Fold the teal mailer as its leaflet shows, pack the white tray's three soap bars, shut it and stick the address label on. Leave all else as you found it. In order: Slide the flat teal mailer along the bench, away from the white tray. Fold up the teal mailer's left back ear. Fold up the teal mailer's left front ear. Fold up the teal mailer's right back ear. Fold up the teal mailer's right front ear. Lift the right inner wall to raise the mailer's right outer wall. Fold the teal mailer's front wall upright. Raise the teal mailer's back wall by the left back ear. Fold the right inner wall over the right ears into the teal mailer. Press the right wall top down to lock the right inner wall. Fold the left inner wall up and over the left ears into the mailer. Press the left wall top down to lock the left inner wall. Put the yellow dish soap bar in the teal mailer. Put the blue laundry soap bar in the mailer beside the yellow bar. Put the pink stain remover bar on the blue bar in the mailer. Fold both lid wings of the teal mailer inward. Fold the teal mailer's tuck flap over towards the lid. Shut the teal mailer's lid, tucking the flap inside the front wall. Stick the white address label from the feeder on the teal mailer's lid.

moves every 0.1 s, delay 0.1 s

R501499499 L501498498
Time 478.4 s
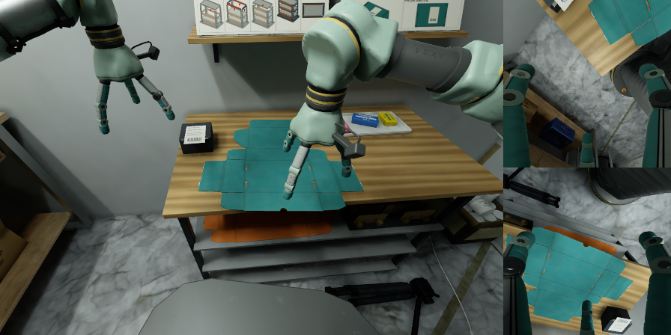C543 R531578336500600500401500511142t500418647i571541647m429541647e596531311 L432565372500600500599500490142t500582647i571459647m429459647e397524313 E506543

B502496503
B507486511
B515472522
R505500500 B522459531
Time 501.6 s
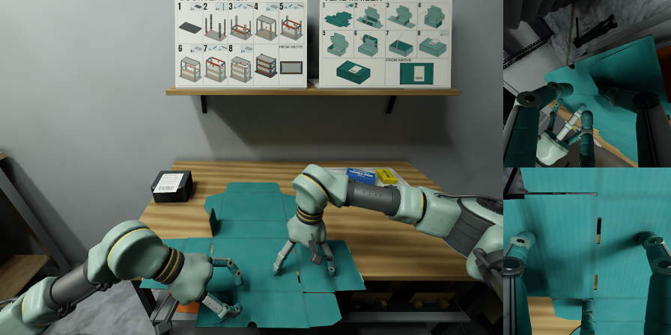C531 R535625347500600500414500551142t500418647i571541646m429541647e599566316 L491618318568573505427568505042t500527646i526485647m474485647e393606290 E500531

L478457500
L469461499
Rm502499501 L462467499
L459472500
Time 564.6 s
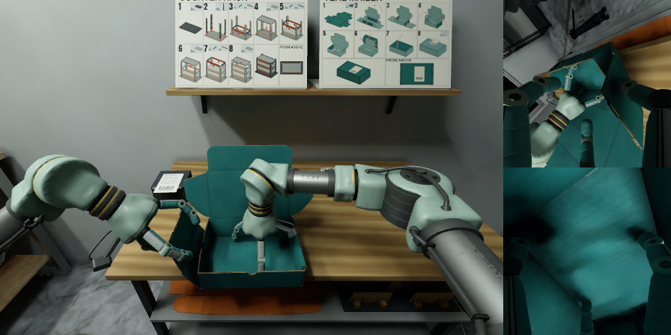C531 R507625353500600500415500448142t500420646i570540647m430540646e572557326 L467591332568573509427568504081t500549647i542476647m459476646e377582289 E500531

L552496501
Rm501500500 L538500500
L517499500
L488496499
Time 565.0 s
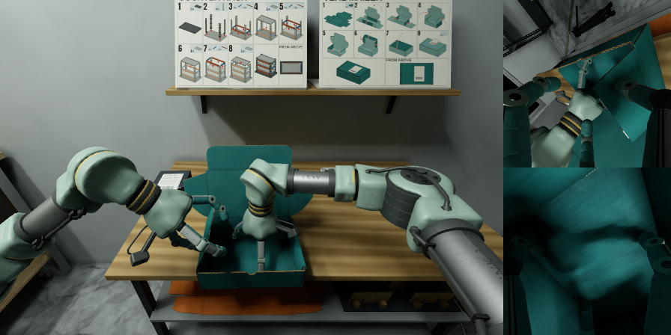C531 R507625353500600500415500448142t500420646i570541646m430540647e572557326 L482589333568573509426568503081t500549646i542476647m459476646e389583301 E500531

L467493498
L452495498t500497500
L447500499
Ri496497502 L445506507499500499500t500498500
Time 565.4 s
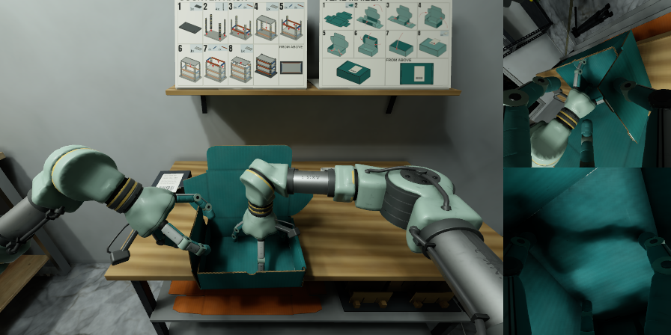C531 R507625353500600500414500448142t500420646i570540646m430540646e572557326 L472588332568573509427568503079t500547646i542476647m459476646e383581296 E500531

L445508517498500499500t500499500
L445508524497500498500t500500501
Rm501500501 L445509527497500498500t500501500
L446513525497500498500
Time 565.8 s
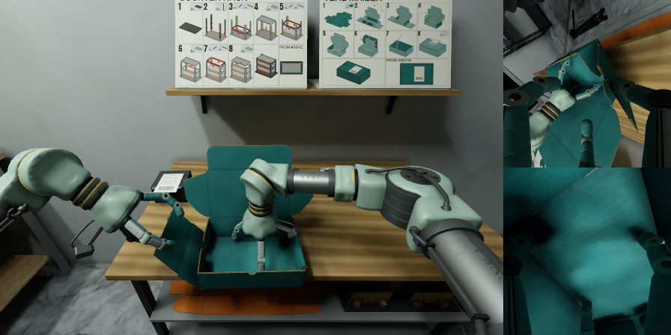C531 R507625353500600500414500448142t500420646i570540646m430540646e572557326 L453590338569572507428569502079t500547647i542476647m459476646e374580285 E500531

L448519522497500499500t500501500
Rt500503502 L454531515
L462539507
Ri495497502m502500500 L476533502
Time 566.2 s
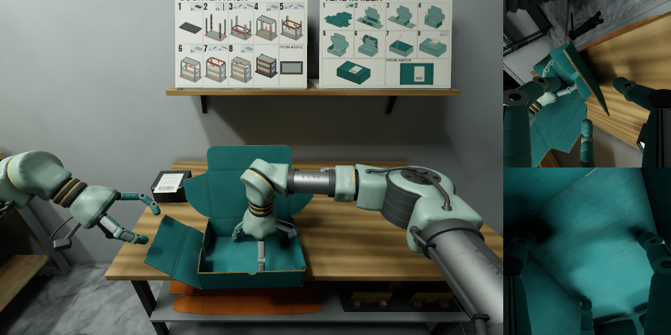C531 R507625353500600500414500448142t500420647i570540646m430540647e572557326 L437596345571570505429571500080t500548647i542476647m459476646e371578280 E500531

hold
Rt500504501
hold
Rt500504500
